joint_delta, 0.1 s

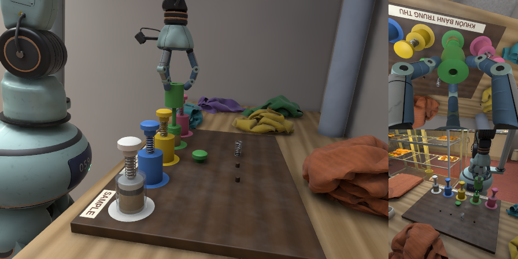R joints -3 -3 126 0 51 -57, 330 19 194, 0 0 -100, 50 87 0, 46, tips 0 -31 146, 27 15 146, -28 16 146. Torso joints 294. Base. Camera 368 -687 297, 3 95 -31, 100 -2 4

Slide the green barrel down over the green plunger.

R500519517500464500486t500510497i486492495m513493495 B500500500
